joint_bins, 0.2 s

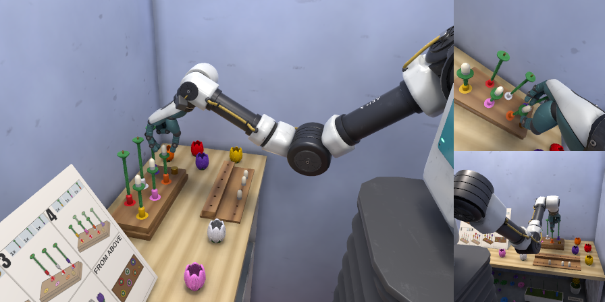R joints 38 14 80 13 -81 -1, 616 -333 152, 0 0 -100, 100 -2 0, 31, tips 15 24 124, 23 70 126, 6 70 125, -10 41 64, -21 39 59. Torso joints 418. Base. Camera 292 452 597, 16 -86 -48, -98 -20 3

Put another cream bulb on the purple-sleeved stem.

129 128 129 128 126 128 83 128 128 128 128 128 128 128 128 128 128 128 129 128 128 129 128 128 128 128
